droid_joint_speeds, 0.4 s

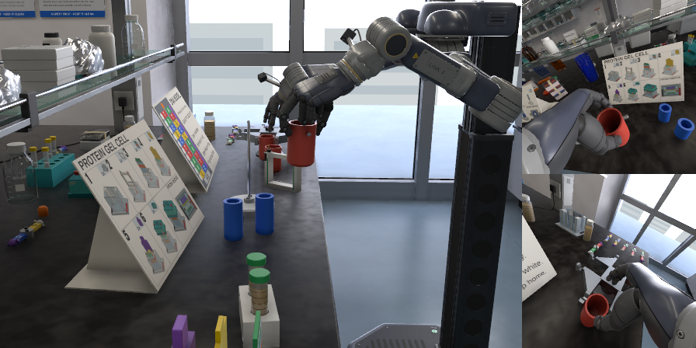R joints 47 68 -90 97 24 -108 128, 531 -309 140, 30 -6 -95, 13 -99 11, 73, tips 15 3 124, 24 90 125, 6 91 125, -10 39 65, -22 39 59. L joints 97 80 -60 78 91 -72 3, 435 573 308, 23 -26 -94, -92 -36 -12, 47, tips 15 -14 124, 24 -76 125, 6 -77 125, -10 -43 56, -22 -41 51. Torso joints 640. Base. Camera 463 1711 545, 5 -96 -28, -100 -5 0

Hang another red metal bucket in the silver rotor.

[0.29, 0.18, 0.08, 0.34, 0.17, 0.02, -0.23, 0.24, 0.000, 0.000, 0.000, 0.000, 0.000, 0.000, 0.000, 0.000, 0.000, 0.000, 0.002, 0.001, 0.000, 0.000, 0.000, 0.06, -0.34, 0.43, 0.95, -0.40, -0.49, 0.69, 0.66, 0.000, 0.000, 0.000, 0.000, 0.000, 0.000, 0.000, 0.000, 0.000, 0.000, 0.000, 0.000, 0.000, 0.000, 0.000, 0.000, 0.000, 0.000, 0.000]
